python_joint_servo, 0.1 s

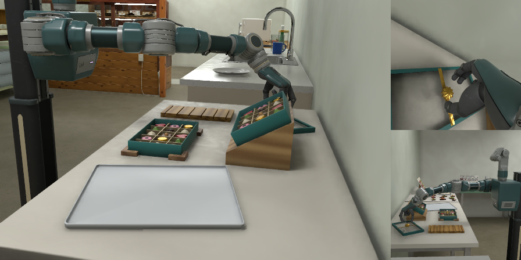R joints 91 -7 -101 36 -113 64 -117, 756 85 59, 1 0 -100, 98 -20 1, 48, tips 15 15 124, 24 78 125, 6 78 125, -10 40 66, -22 39 60. Torso joints 638. Base. Camera 715 -1213 352, -17 94 -29, 98 19 3
arm.servo_j([1.594, -0.116, -1.761, 0.628, -1.980, 1.124, -2.041])
arm.gripper.move(0.048)
arm.move_thumb(0.015, 0.015, 0.124)
arm.move_index(0.024, 0.078, 0.125)
arm.move_middle(0.006, 0.078, 0.125)
arm.move_ring(-0.010, 0.040, 0.066)
arm.move_little(-0.022, 0.039, 0.060)
torso.move(0.638)
base.move(0.000, 0.000, 0.000)

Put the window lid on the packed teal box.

arm.servo_j([1.595, -0.111, -1.761, 0.636, -1.981, 1.125, -2.038])
arm.gripper.move(0.047)
arm.move_thumb(0.015, 0.016, 0.124)
arm.move_middle(0.006, 0.077, 0.125)
arm.move_little(-0.021, 0.039, 0.060)
